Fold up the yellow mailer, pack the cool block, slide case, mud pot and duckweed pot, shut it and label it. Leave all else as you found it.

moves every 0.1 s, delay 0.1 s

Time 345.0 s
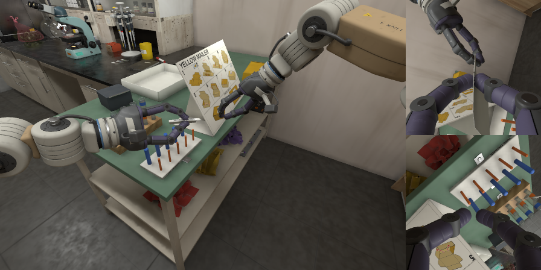C538 R518571363441579517422450462004t500490646i500510646e581520300 L489561339584516552509590457000t500508646i500494647e383536275 E497538

B511473512
L501499499 B512470513
B513467514
B515463516
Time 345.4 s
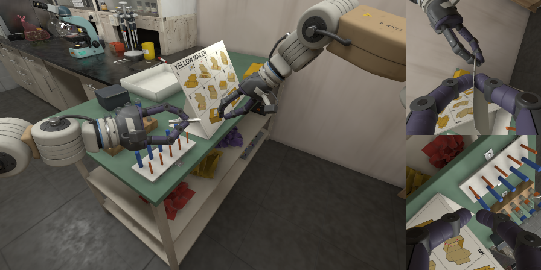C538 R518571362441579517422450462004t500490646i500510646e580520299 L489561339584516552509590457000t500508646i500494647e383536275 E497538

B516460518
B517459518
B518456519
B519453521
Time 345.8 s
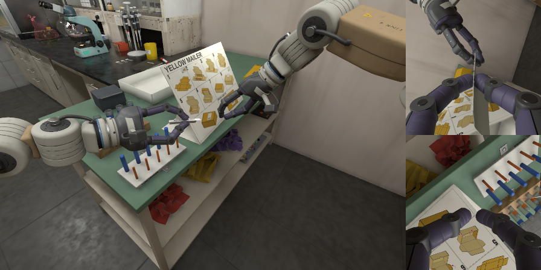C538 R518571363441579517422450462004t500490646i500510646e580520299 L489561339584516552509590457000t500508646i500494647e382536275 E497538

B520451522
B521449523
B522446524
B523443525
